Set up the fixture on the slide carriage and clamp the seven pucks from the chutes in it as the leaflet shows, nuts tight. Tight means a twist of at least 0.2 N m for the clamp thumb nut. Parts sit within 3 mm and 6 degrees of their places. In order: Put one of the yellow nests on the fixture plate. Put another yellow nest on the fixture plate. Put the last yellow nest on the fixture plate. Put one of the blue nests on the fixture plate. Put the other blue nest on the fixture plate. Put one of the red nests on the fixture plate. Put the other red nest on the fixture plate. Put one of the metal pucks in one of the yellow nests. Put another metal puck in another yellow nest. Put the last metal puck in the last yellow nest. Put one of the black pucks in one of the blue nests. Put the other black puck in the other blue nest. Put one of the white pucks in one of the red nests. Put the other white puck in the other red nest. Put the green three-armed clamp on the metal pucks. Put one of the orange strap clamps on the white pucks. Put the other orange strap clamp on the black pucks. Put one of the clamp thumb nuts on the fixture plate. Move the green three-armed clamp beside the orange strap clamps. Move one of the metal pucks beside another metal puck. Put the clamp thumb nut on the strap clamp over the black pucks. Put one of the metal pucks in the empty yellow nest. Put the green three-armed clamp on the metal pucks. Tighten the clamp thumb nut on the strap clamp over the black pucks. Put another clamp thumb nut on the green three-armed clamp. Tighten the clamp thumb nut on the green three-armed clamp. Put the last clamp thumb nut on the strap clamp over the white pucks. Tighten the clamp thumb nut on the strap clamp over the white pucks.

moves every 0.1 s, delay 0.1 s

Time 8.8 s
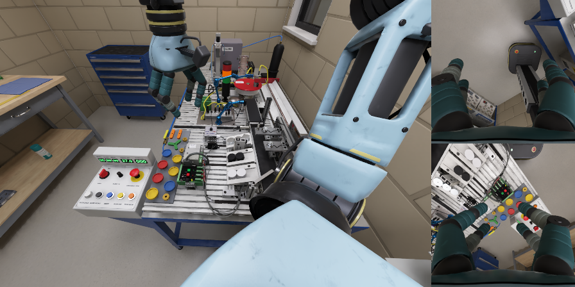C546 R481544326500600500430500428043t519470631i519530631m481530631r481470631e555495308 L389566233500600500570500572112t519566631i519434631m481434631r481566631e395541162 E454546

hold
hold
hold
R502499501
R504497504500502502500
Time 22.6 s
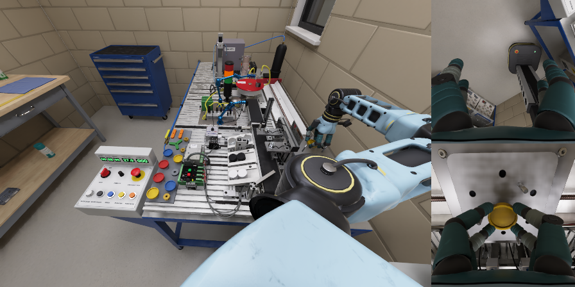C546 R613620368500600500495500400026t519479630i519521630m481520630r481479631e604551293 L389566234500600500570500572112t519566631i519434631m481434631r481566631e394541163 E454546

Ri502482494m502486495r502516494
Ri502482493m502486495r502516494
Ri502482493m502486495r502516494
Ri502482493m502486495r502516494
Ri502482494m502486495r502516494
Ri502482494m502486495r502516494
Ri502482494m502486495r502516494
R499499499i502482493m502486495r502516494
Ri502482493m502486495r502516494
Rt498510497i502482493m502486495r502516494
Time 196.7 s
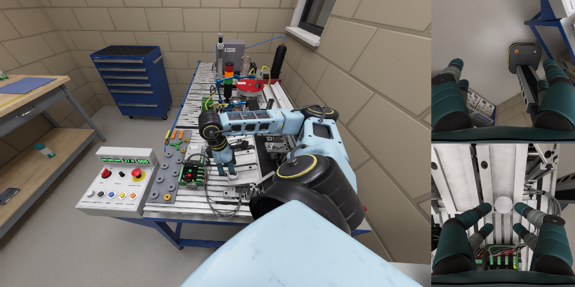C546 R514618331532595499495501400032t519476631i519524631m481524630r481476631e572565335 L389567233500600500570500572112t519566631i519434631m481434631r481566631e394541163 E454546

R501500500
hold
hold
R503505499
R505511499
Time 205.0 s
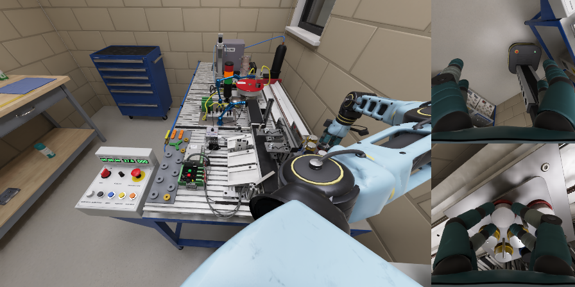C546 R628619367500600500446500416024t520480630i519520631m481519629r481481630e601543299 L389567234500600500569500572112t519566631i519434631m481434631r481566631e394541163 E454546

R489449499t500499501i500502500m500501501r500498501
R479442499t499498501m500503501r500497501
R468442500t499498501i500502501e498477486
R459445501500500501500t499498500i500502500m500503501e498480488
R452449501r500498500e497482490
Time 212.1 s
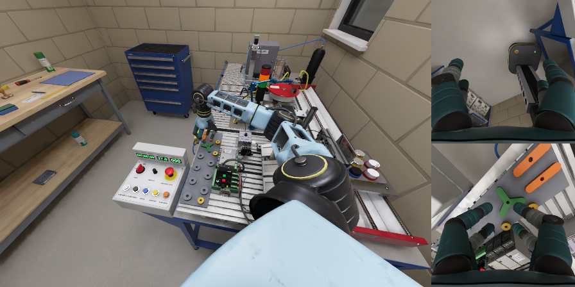C546 R488622379500600500575500567029t519477631i519523631m481522631r481478631e554574340 L389567233500600500570500572112t519566631i519434631m481434631r481566631e395541163 E454546

hold
hold
hold
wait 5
R501505499
R502511499
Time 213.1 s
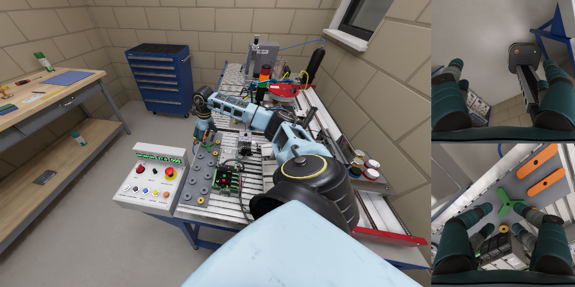C546 R488623379500600500572500569029t519477631i519523631m481522631r481478631e554574340 L389567233500600500570500572112t519566631i519434631m481434631r481566631e395541163 E454546

R501518499
R501523499
R501526499
R501526498
R501522499
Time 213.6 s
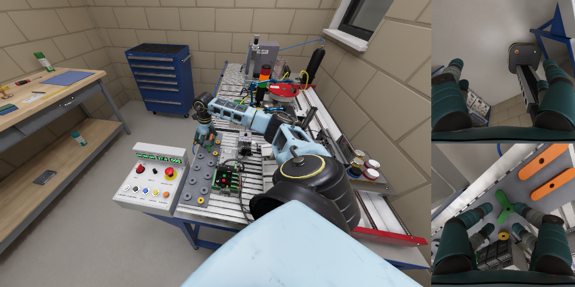C546 R488632379500600500572500569029t519477631i519523631m481522631r481478631e554577339 L389567233500600500570500572112t519566631i519434631m481434631r481566631e395541163 E454546

R501518499
hold
R501505499
hold
Rt500505500i500495500m500495500r500505500
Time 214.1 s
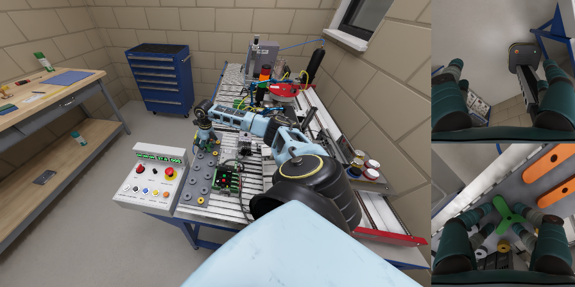C546 R488637379500600500572500569029t519477631i519523631m481522631r481478631e553578338 L389567233500600500570500572112t519566631i519434631m481434631r481566631e395541163 E454546

hold
Rt500505500
Rt500505500i500495500m500495500r500505500
Rt500505500i500495500m500495500r500505500
Rt500503500i500501500m500495500r500505500
Rt500504498i500493498m500493498r500506498
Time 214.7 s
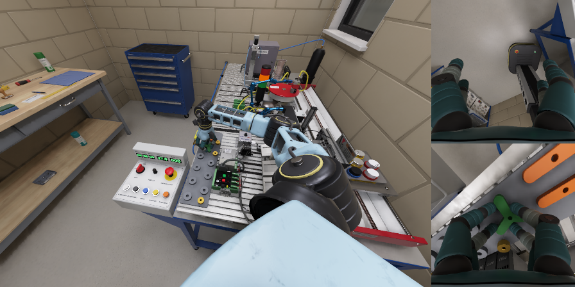C546 R488637379500600500572500569018t519483632i519517631m481517631r481483631e553578339 L389567233500600500569500572112t519566631i519434631m481434631r481566631e395541163 E454546

Rt500509496i500485494m500486494r500513494
Rt500512494i500479491m500480491r500519491
hold
hold
Rt500511496m500482492
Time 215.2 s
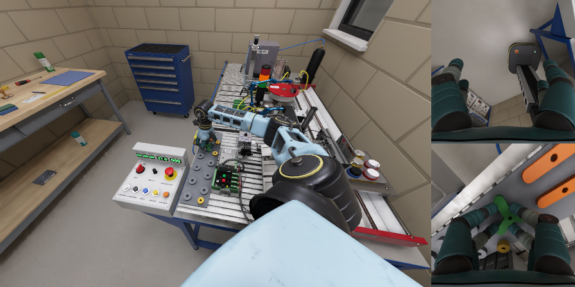C546 R488637379500600500572500569015t518485630i519516631m481516631r481485631e553578338 L389567233500600500570500572112t519566631i519434631m481434631r481566631e395541163 E454546

R500500499
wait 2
R500489499
R500477499
R501459499
R503445499
R510437497500499500500
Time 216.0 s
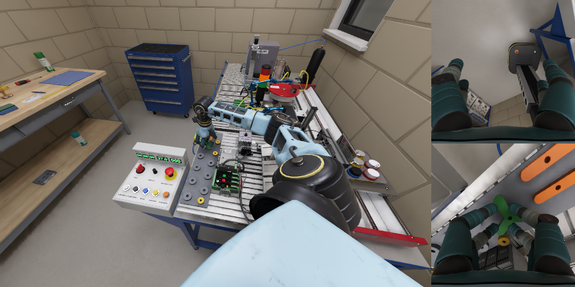C546 R488629378500600500572500569015t518485630i519516631m481516631r481485631e555575339 L389567233500600500570500572112t519566631i519434631m481434631r481566631e395541162 E454546

R519436495500500500500
R534444492500502500500
R548455488499504500500
R560469486499504499500
R566479484499504499500
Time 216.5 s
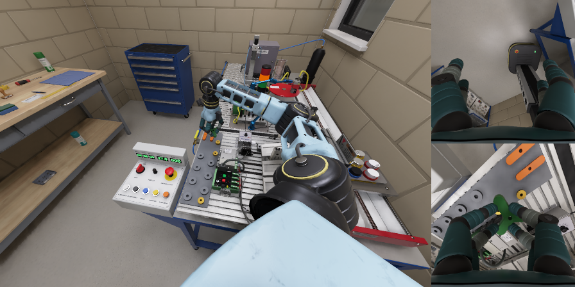C546 R500606376499600501574500568015t518485630i519516631m481516631r481485630e569564337 L389567233500600500570500572112t519566631i519434631m481434631r481566631e395541163 E454546

R569485483499505499500
R570487483499505500500
R570487483499505500500
R570488483499505500500
R570488483499505500500e527454447
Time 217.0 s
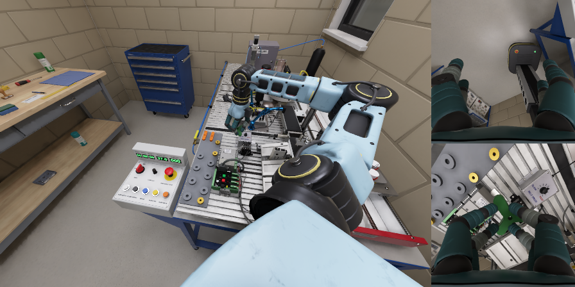C546 R528600370499600501578500563015t518485630i519516631m481516631r481485630e589538319 L389567233500600500569500572112t519566631i519434631m481434631r481566631e394541163 E454546

R570488483499505500500e523465446
R571487483499505499500e519474447
R570487483499505499500
R570486483500505499500
R570486483500505500500
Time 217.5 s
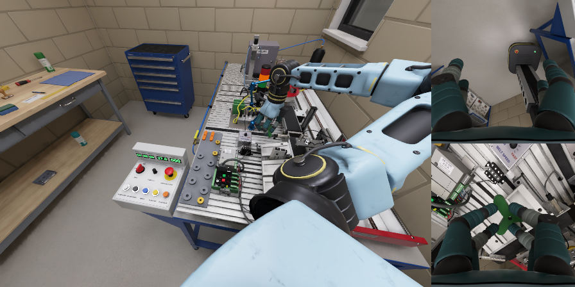C546 R557595363499600500582500557015t518485630i519516631m481516631r481485630e597526297 L389567233500600500569500572112t519566631i519434631m481434631r481566631e394541163 E454546

R570485483500505500500
R570485483499505499500
R569484483499505499500
R569483483499505499500
R569484484500504499500
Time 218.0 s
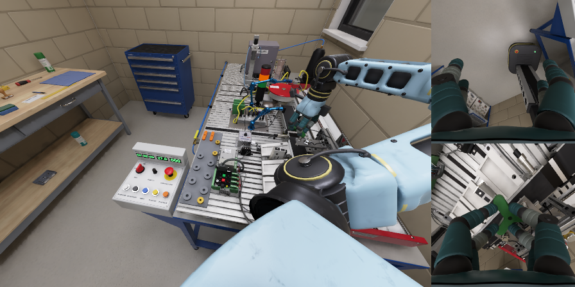C546 R586589357499600500586501551015t518485630i519516631m481516631r481485630e600524281 L389567234500600500570500572112t519566631i519434631m481434631r481566631e394541163 E454546

R570485484500504499500
R571488486500505499500
R571490487500505499500t501510497i499481492m499481492r499517492
R572493490500505499500
R572496491500505499500
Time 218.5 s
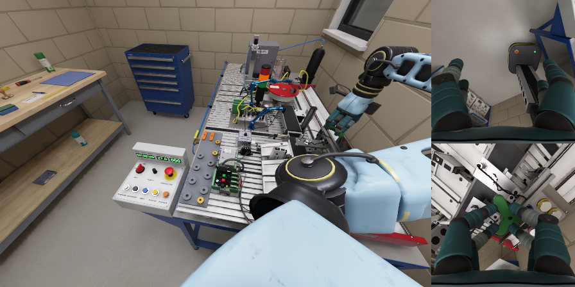C546 R615584352498600500589501545015t518485630i519515631m481516631r481485630e601526277 L389567234500600500570500572112t519566631i519434631m481434631r481566631e394541163 E454546

R571503493500505499500
R568512495500505498500
R558528498499505498500
R547544501499505498500
R533555504500505498500
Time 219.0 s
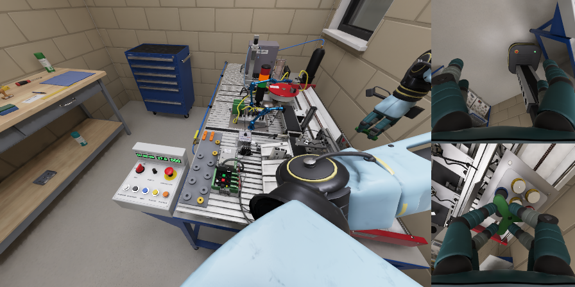C546 R642589350498600500592502539015t519484631i519515630m481515631r481485630e603534287 L389567234500600500570500572112t519566631i519434631m481434631r481566631e394541163 E454546

R523558505500504498500
R513550504500503498500
R507538502
R503522500
hold
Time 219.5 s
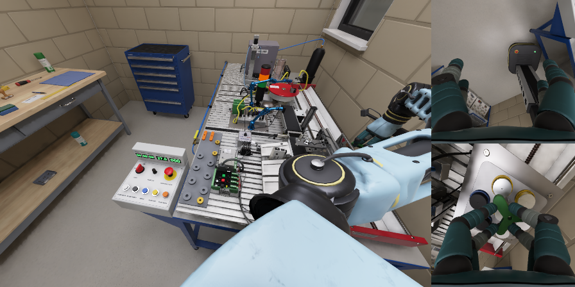C546 R650610351498600500594502534015t519484631i519515630m481515631r481485630e603544293 L389567234500600500569500572112t519566631i519434631m481434631r481566631e394541163 E454546

R500502499
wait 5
R499499499
hold
hold
hold
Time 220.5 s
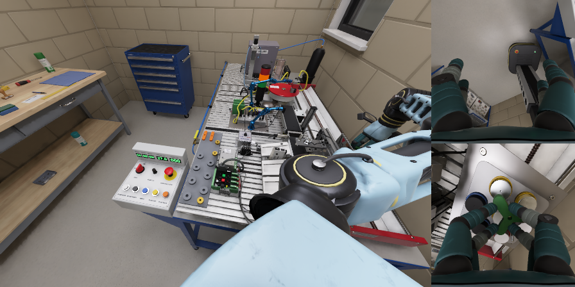C546 R650612351499600500594501534015t519484631i519515630m481515631r481485630e604544293 L389567234500600500570500572112t519566631i519434631m481434631r481566631e394541163 E454546

R500501500500501500500i499482492m499482492r499518492
R500503501500502499500
R500504501
R500505500
R500506500500501500500
R500506499
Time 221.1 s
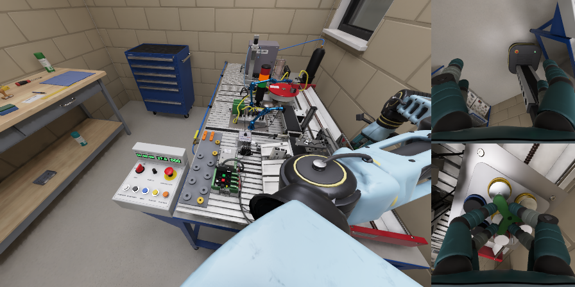C546 R650614352500600500595500532015t519484631i519515630m481515631r481485630e603545294 L389567234500600500570500572112t519566631i519434631m481434631r481566631e394541163 E454546

R500506499
R499506499
R499506499
R499506499
R500505499
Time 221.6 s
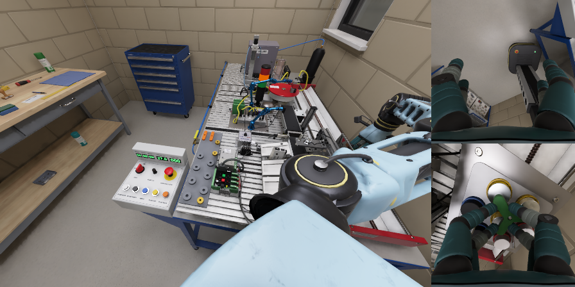C546 R650617352500600499595500532015t519484631i519515630m481515631r481485630e603546294 L389567234500600500569500572112t519566631i519434631m481434631r481566631e394541163 E454546

R500505499
R500506499
R500506499
R500505499
hold
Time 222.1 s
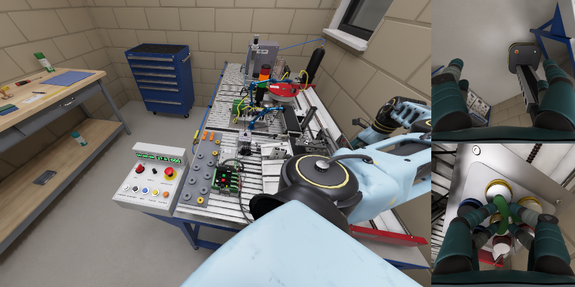C546 R651619352500600500595500532015t519484631i519515630m481515631r481485630e603547295 L389567234500600500570500572112t519566631i519434631m481434631r481566631e394541163 E454546

hold
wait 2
Rt500506498i499490496m499490496r499510496
R500500499t500501500i500499500m500499500r500501500
R500499499t500498500i500502500m500502500r500498500
R500496499t500496500i500504500m500504500r500496500
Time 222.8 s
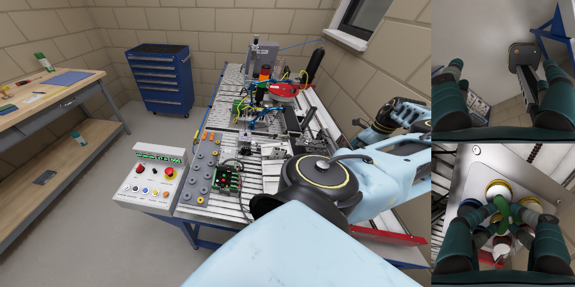C546 R651619352500600500595500532018t518484631i519517631m481517631r481484631e604547295 L389567234500600500569500572112t519566631i519434631m481434631r481566631e394541163 E454546

R500488500t500496500
R499477499
R497461498t500498500m500502500r500498500
R494448497501501500500i500501500r500498500
R489439495500503500500i500501500
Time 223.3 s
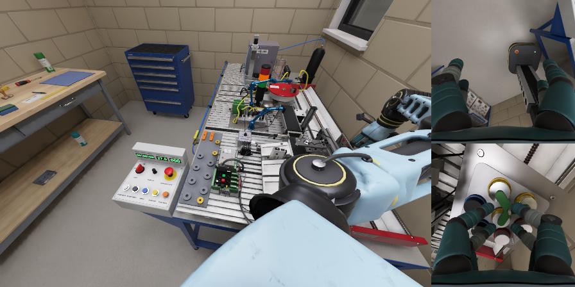C546 R650608352500600500595500532025t518479631i519520631m481521631r481480631e603541292 L389567234500600500570500572112t519566631i519434631m481434631r481566631e394541163 E454546

R484436494500504500500m500501500
R474440494500505500500
R462447496500506501500i500501500
R448463499500506501500
R439478502500506501500e494479477
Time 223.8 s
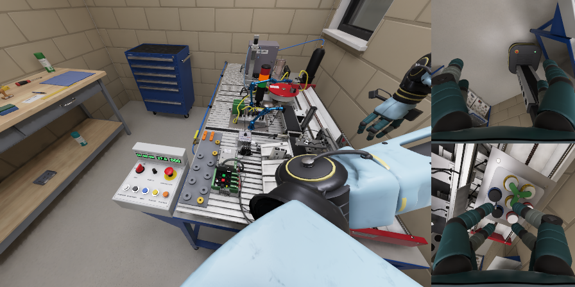C546 R638585351501600500597499524026t518479631i519521631m481521631r481479631e601527284 L389567234500600500570500572112t519566631i519434631m481434631r481566631e394541163 E454546

R433492504500506501500
R431499507500506501500
R431504510500506501500
R432507513500505502500
R433510517500505502500
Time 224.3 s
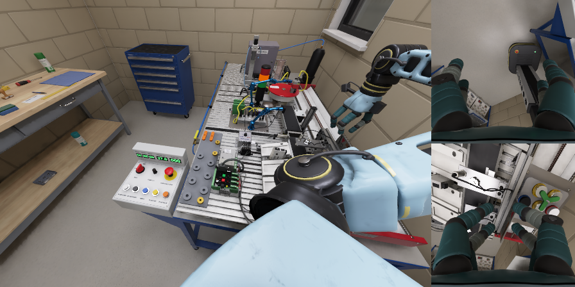C546 R610584354501600500599499516027t518479631i519522631m481521631r481479631e598521279 L389567234500600500570500572112t519566631i519434631m481434631r481566631e394541163 E454546

R434513520500505502500
R436515523500505501500
R436516524500506501500
R437516525500506501500
R437515525500506501500
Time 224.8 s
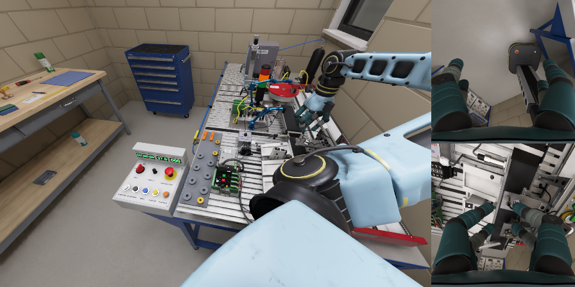C546 R583590364501600500600499508027t518479631i519522631m481521631r481479631e596519290 L389567234500600500570500572112t519566631i519434631m481434631r481566631e394541163 E454546

R437515526500505501500
R436514525501505501500
R436514525501505501500
R437513525501506502500e487523545
R437512526501506502500
